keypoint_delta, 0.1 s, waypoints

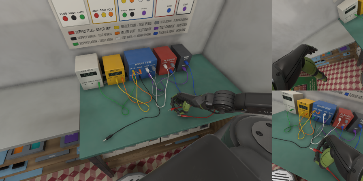R 181 531 331, -42 90 -13, -30 0 95, 0, tips 18 36 106, 19 56 108, 7 43 64, -10 41 58, -21 40 52. L -437 317 35, 0 100 0, 49 0 -87, 96, tips 15 12 123, 21 -106 124, 4 -106 125, -13 -107 122, -28 -104 102. Base. Head -29 49. Camera 576, 0 76 65, 100 0 0

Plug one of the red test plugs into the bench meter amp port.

R500501500499500500499500500t501508496i501492495m500501499r500500499l500500500 L501500500499500500499500500 B500500500 E496500
